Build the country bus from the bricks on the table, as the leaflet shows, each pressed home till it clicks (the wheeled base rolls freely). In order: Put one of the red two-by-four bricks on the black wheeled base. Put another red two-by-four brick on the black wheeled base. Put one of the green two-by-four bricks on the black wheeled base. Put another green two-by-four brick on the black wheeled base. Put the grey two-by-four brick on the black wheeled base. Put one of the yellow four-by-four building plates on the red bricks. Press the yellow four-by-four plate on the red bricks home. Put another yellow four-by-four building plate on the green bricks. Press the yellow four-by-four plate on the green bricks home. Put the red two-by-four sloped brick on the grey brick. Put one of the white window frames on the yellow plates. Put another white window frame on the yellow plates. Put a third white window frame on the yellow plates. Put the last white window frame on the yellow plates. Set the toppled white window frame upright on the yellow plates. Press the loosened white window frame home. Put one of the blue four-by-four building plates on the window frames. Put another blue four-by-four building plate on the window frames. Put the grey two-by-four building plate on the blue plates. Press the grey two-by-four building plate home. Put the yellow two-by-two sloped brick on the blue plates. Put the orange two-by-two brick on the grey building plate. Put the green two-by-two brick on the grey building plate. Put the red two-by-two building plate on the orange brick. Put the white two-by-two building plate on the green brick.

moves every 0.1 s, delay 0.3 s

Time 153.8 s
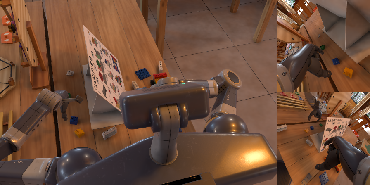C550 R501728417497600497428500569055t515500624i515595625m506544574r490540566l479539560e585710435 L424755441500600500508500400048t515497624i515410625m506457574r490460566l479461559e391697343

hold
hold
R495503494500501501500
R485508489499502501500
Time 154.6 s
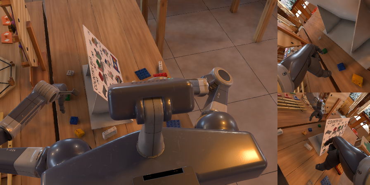C550 R493730418495600496432500573055t515500624i515595625m506544574r490540566l479539560e577710438 L421755449500600500504500400048t515497624i515410625m506457574r490460566l479461559e383697354

R462522473498504504500e453505497
R462522473498505503500e453508494
R462522473497505503500e455510490
R463522474498504504500e459511487
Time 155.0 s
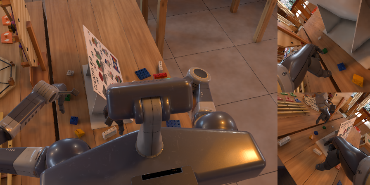C550 R477739408491599493436500577055t515500624i515595625m506544574r490540566l479539560e558712440 L421755449500600500504500400048t515497624i515410625m506457574r490460566l479461559e383697354

R463522474498504504500e460511484
R463523474498504504500
R463524474498505504500
R465524475498505504500
